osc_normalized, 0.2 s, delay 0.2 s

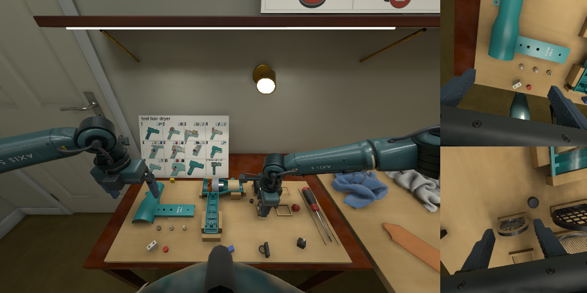R 416 -157 775, 0 0 -100, 100 0 0, 59. L 371 249 915, 1 -1 -100, 0 -100 1, 110. Base. Head 0 38. Camera 116 0 1290, 79 0 -61, 0 -100 0

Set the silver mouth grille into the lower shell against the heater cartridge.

[0.000, 0.000, 0.000, 0.000, 0.000, 0.000, 0.67, 0.000, 0.000, 0.000, 0.000, 0.000, 0.000, -1.00, 0.000, 0.000, 0.000, 0.000, 0.000]
